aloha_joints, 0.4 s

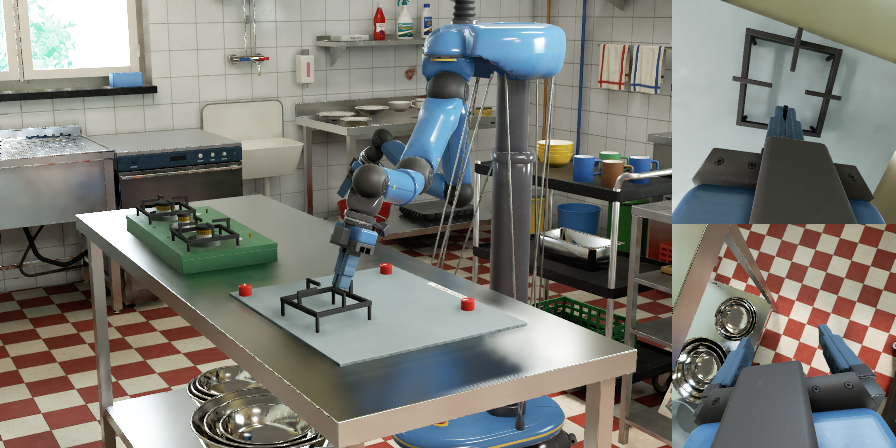R joints 26 -14 140 0 -91 0, 396 -368 35, 51 -25 -82, -43 -90 0, 94. L joints 74 55 50 11 -87 -32, 313 876 80, 26 23 -94, 65 -76 0, 6. Torso joints 610. Base. Camera 137 2776 650, 9 -97 -23, -100 -9 -1
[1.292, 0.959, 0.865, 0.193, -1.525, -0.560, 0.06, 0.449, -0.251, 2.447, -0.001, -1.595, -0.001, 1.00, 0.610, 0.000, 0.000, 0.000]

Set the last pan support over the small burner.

[1.278, 0.949, 0.979, 0.188, -1.623, -0.525, 0.00, 0.456, -0.251, 2.445, 0.005, -1.593, -0.006, 1.00, 0.610, 0.000, 0.000, 0.000]
